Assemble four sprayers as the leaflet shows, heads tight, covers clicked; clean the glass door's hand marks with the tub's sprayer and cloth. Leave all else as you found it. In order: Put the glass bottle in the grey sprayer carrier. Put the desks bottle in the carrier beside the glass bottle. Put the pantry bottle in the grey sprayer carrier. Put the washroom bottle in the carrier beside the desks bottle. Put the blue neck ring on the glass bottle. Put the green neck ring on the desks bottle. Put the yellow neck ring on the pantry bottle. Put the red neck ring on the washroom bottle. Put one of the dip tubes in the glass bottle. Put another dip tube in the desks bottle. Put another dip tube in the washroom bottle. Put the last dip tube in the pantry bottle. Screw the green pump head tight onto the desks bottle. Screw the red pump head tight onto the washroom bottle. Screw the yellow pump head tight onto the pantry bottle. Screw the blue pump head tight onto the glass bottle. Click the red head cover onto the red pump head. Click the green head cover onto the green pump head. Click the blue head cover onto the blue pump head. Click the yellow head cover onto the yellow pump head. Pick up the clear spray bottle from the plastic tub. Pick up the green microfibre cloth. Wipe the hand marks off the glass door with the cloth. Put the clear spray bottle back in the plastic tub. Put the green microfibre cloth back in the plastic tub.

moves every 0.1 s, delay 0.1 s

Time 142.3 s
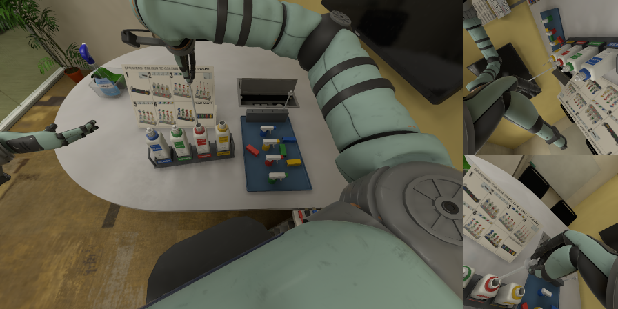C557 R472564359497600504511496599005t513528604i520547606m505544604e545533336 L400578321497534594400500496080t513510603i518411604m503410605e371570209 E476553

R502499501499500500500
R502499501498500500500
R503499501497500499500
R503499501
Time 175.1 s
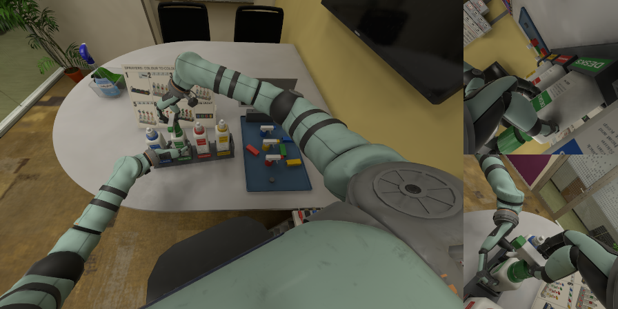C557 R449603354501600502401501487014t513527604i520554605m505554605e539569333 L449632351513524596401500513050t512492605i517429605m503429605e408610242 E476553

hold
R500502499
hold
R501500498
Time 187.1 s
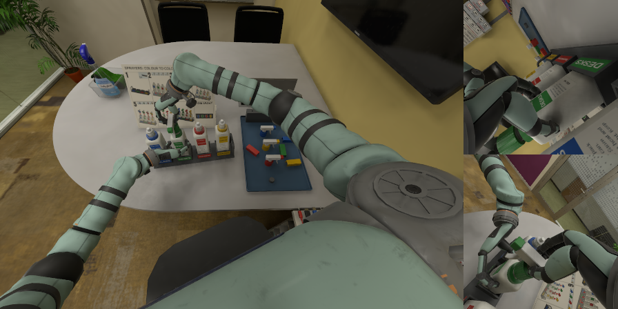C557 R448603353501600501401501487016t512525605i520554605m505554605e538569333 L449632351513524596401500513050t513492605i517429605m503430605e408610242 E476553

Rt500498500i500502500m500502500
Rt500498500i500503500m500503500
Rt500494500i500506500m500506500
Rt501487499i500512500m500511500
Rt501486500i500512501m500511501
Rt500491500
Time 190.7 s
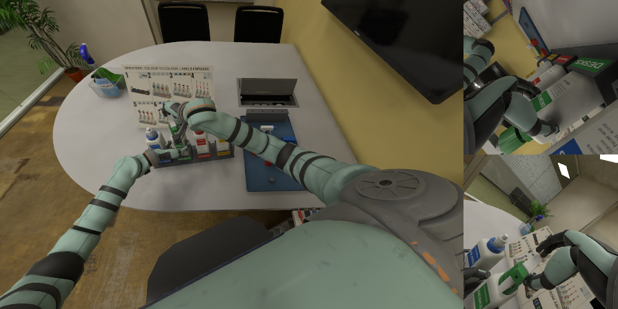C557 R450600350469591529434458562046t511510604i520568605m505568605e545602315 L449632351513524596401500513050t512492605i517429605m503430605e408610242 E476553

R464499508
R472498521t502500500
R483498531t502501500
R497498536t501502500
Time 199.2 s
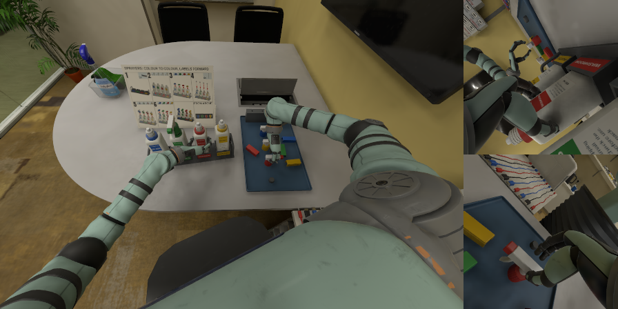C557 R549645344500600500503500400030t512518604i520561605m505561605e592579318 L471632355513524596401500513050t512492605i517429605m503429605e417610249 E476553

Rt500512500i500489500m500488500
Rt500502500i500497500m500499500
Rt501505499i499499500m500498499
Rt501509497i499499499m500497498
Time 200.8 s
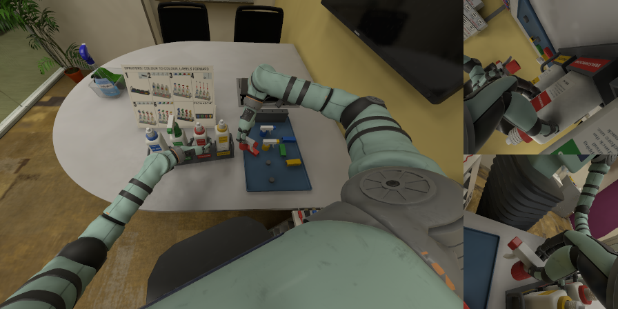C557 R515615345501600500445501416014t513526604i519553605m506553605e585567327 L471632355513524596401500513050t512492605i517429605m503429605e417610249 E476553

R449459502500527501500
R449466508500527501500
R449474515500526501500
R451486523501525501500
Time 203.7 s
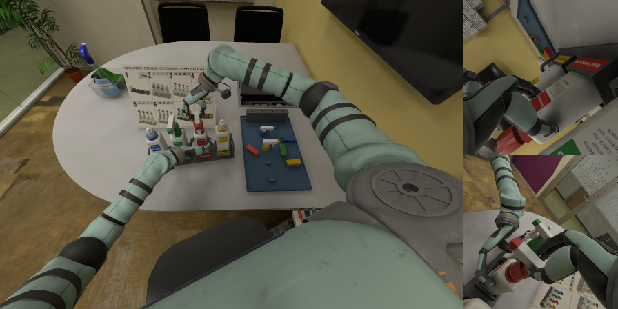C557 R471602359499600499402499479017t513525604i520555605m506554605e559564335 L471632355513524596401500513050t512492605i517429605m503429605e417610249 E476553

Rt500488500i500512500m500511500
Rt500487500i500511500m500512500
hold
hold
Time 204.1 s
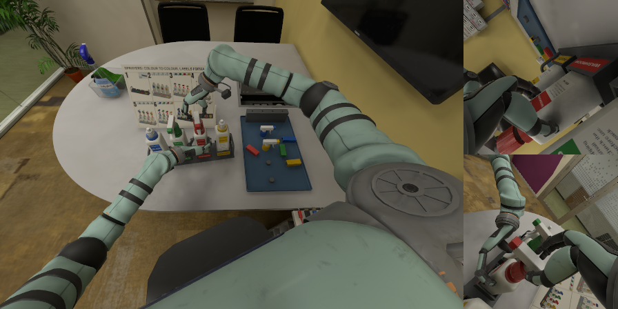C557 R471602359499600499402499479037t513515604i520565605m506565605e559564335 L471632355513524596401500513050t512492605i517429605m503429605e417610249 E476553

hold
hold
hold
R500498498500499501500
R501498496499499504500 Lt505464490i501523496m500515497
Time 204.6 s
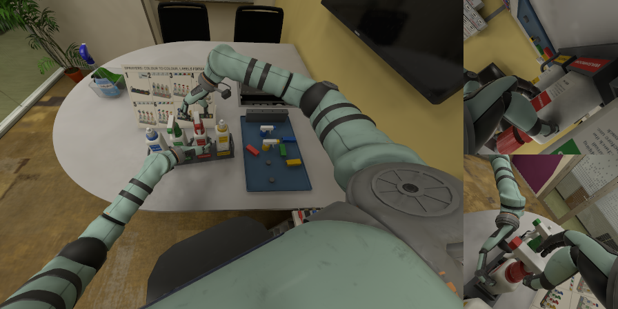C557 R471602359499600499402499478046t513510604i520568605m506569605e559564335 L471632355513524596401500513050t512492605i517429605m503429605e417610249 E476553

R503497493498500508500
R505496487497500516500
R508496483495500522500
R509495483495501522500
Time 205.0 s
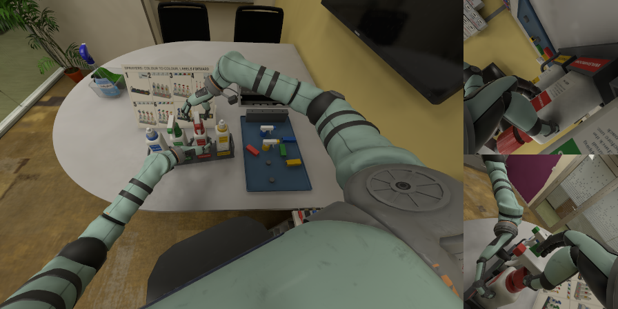C557 R472601355481598495404480478046t513510604i520568605m506569605e565569333 L471632355513524596401500513050t512492605i518429605m502429605e418610249 E476553

R504496484496500519500
R488498483498500512500
R471499483
R463499493
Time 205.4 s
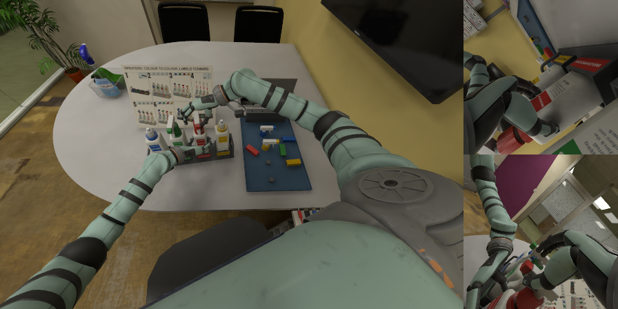C557 R469600348459591491411458480046t513510604i520568605m506569605e572580327 L470632355513524596401500513050t512492605i518429605m502430605e417610249 E476553

R463499506
R471499520 L500500499499500500500
R481499530500500500500
R495499535
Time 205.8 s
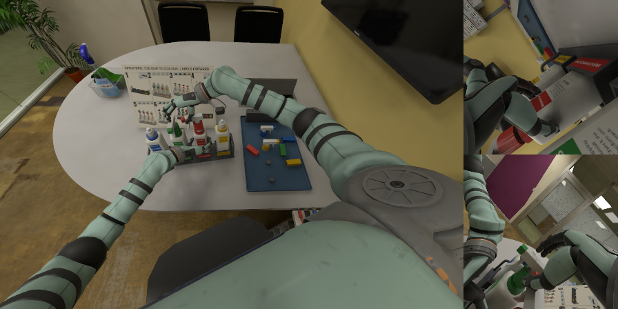C557 R456600351459591490411458480047t513509604i520568605m506569605e558580330 L471632356513524596401500513050t513492605i518429605m502430605e417610250 E476553

R508499535t499501500
R522499528
R532499518
R536499504t499499500
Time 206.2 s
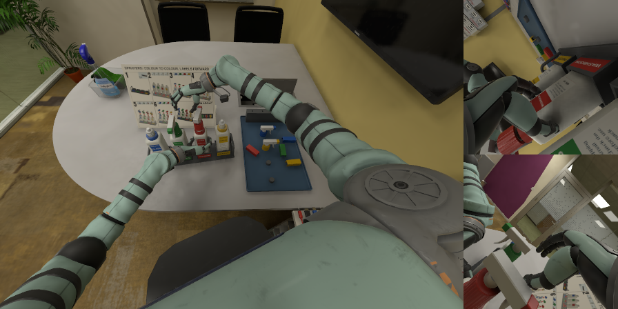C557 R461600367459591490411458480044t513512604i520568605m506569605e553577331 L471632355513524596401500513049t512492605i518429605m502430605e417610249 E476553

R536499491t499498500
R529499477
R519499467
R504499462e523503492
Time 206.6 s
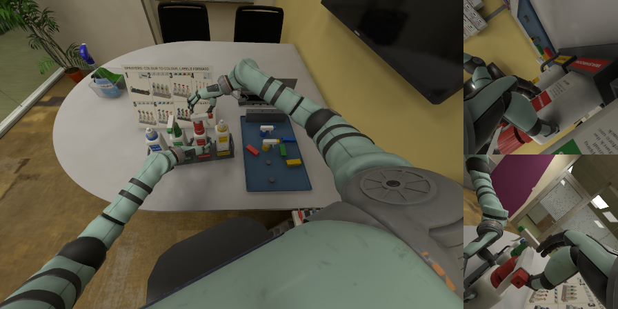C557 R474600361459591491411458480045t511511604i520568605m506569605e567579329 L471632355513524596401500513049t512492605i518429605m502430605e417610249 E476553

R490499462t501499500
R477499470
R468500480t502500501
R463499494
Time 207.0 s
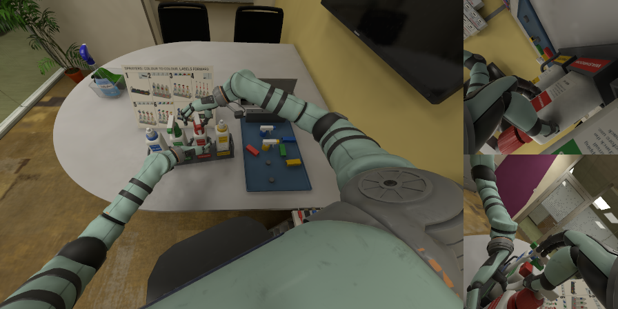C557 R469600348459591491411458480047t512509604i520568605m506569605e572581327 L471632356513525596401500513049t512492605i518429605m502430605e417610250 E476553

R463499507
R471499521t501502500
R482499531
R496499535
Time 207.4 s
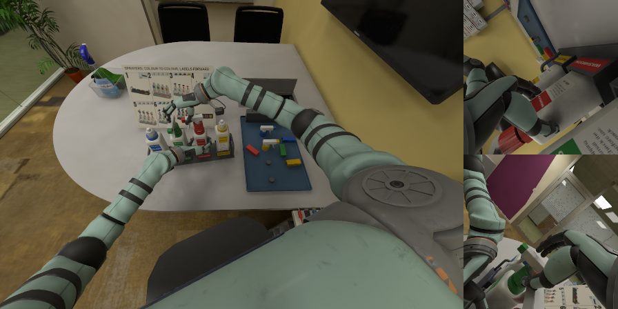C557 R455601353459591490411458480047t514509605i520568605m506569605e557580330 L471632356513524596401500513049t512492605i518429605m502430605e417610250 E476553

R510499535t499501499
R523499528t498500499
R533498518
R537499503
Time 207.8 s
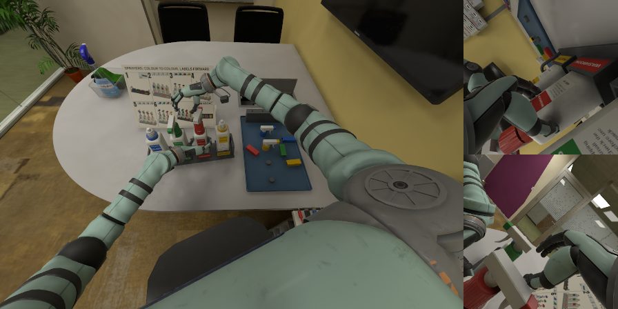C557 R461601367459591490411458480044t513512604i520568605m506569605e552578331 L471632356513524596401500513049t512492605i518429605m502430605e417610249 E476553

R536499489t499498500
R528499476
R518499467e533504490
R503499463e522503493
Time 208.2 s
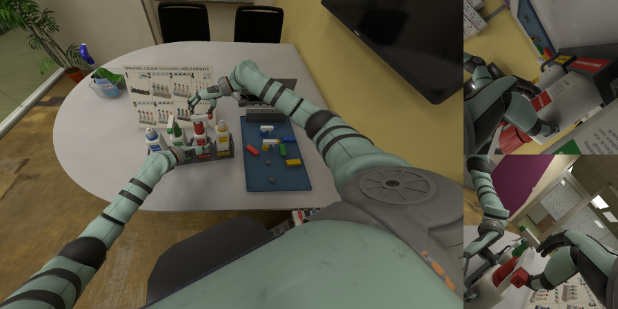C557 R474601363459591491411458480045t512511604i520568605m506569605e567580328 L471632355513525596401500513049t512492605i518429605m502430605e417610249 E476553

R490500463
R483500471
R481499481t502500500
R481498489
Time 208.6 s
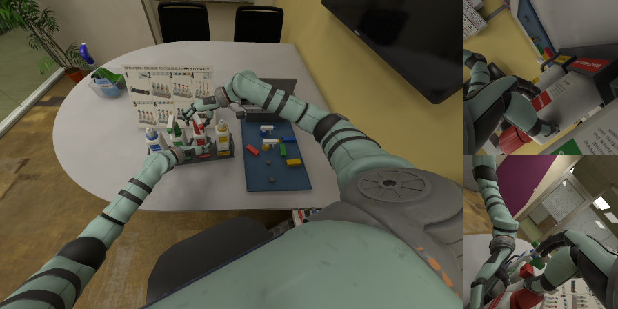C557 R471601348459591491411458480049t510507604i520568605m506569605e573581326 L471632355513524596401500513050t513492605i518430605m502430605e417610250 E476553

R484499494t504504501 Li499521497m501513498
R490499496t505507501
R498499499t505509501
R512498505t506511501
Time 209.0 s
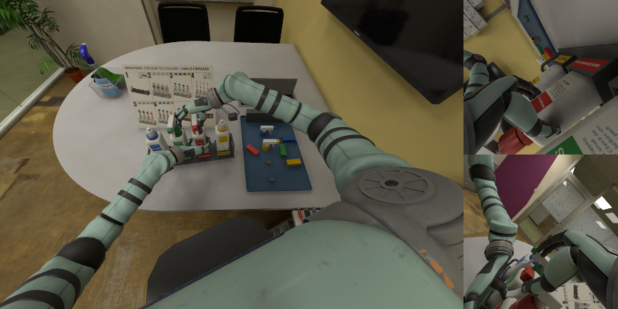C557 R466600346460591491411459480053t510503604i520568605m506569605e569581328 L470632355512524596401500513050t513494604i516431605m502432605e417610249 E476553

R524497510t506512501
R519496507t503509500
Rt499500500
Rt497497500
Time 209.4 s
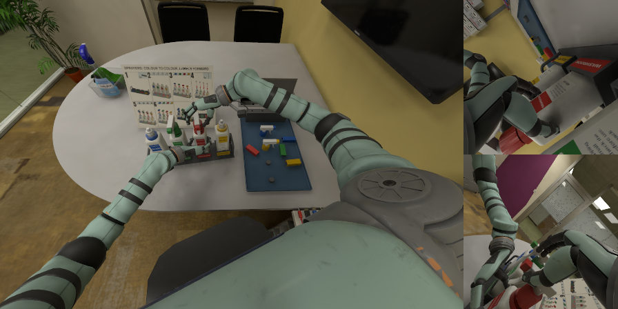C557 R473600349459591491411458480041t516515605i520568605m506569605e573581326 L471632355513525596401500513050t512493604i517430605m502431605e417610249 E476553

Rt497495500
hold
hold
L500498499
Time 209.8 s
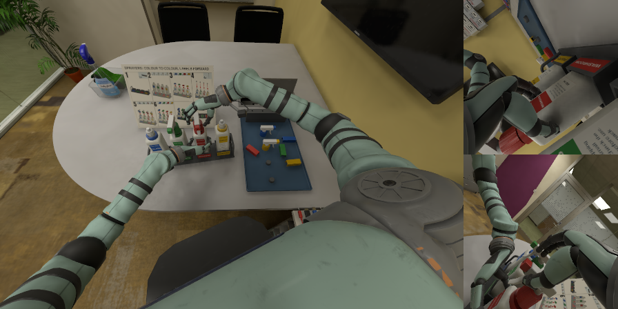C557 R473600349459591491411458480046t513510605i520568605m506569605e574581326 L471632356513525596401500513050t512493604i517430605m502431605e417610250 E476553

hold
R500499499
hold
hold
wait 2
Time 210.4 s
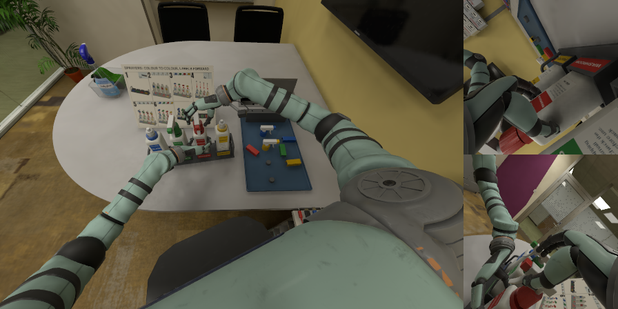C557 R473600349459591491411458480046t513510605i520568605m506569605e574581326 L471632355513525596401500513050t513493604i517430605m502431605e417610250 E476553

hold
R503493500501498500500 Lt502472495i500514498m501509498
R509488501501496499500t500503500i500497501m500497500 L499500499t500492500i500504500m500503500
R522489504502491497500t500505500i500495501m500495500 Lt500501500i500499500m500499500
R534492508504485497500i500495500m500495500 L500499499t500501500i500499500m500499500
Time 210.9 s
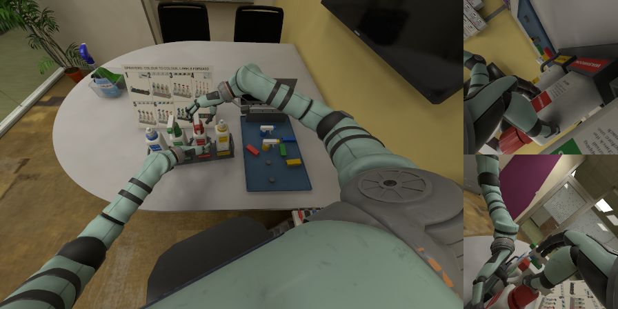C557 R476597350461591490412459475044t513511605i520567605m506568605e575579327 L471632355513525596401500513052t512494604i517429605m502430606e417610250 E476553

R542503510506479496500t500505500i500495500m500495500 L500498499t501501500i500499500m500499500
R546515511507476495500t500503499i500497499m500498499 Lt501501500i500499500m500499500
R546524511507475494500t501514497i500492499m500493498 L500497498t501505499i500495500m500495499
R545530510506475494500t500504499i500498499m500498499 L500497495t501509500i501489500m501488500
